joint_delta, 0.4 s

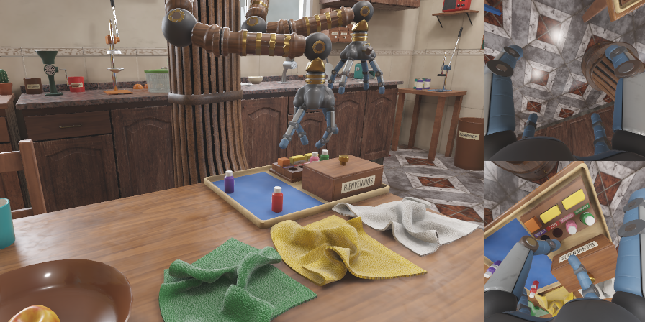R joints 55 37 -95 89 37 -86 40, 611 -201 126, 1 0 -100, 100 -4 1, 30, tips 0 -25 179, 140 0 163, 0 25 179, -146 0 158. L joints -73 40 99 114 -41 -103 50, 539 222 259, 0 0 -100, 0 -100 0, 195, tips 0 110 179, 110 0 179, 0 -110 179, -110 0 179. Torso joints 608. Base. Camera 1151 -1104 389, -65 70 -30, 73 68 0

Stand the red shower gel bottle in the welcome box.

R537536500468537523411501t500500500i506500494m500500500r500500500 L500500500500500500500500
